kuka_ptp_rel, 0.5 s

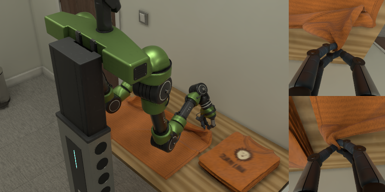R joints -14 11 100 -42 -108 -89, 543 -183 863, 14 2 -99, -2 100 2, 0, tips 0 -5 146, 12 6 147, -12 5 147. L joints -2 10 115 -43 -111 -106, 519 277 938, 16 -1 -99, -1 100 -2, 0, tips 0 3 146, 12 -7 147, -12 1 146. Torso joints 615. Base. Camera -701 -1036 2109, 55 60 -58, 74 -67 0

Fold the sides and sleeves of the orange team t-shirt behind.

R: PTP_REL {A1 1.21, A2 3.66, A3 -5.39, A4 0.50, A5 1.35, A6 -0.21}
R: GRIP(0.3)
L: PTP_REL {A1 0.27, A2 6.97, A3 -8.49, A4 0.48, A5 2.04, A6 1.48}
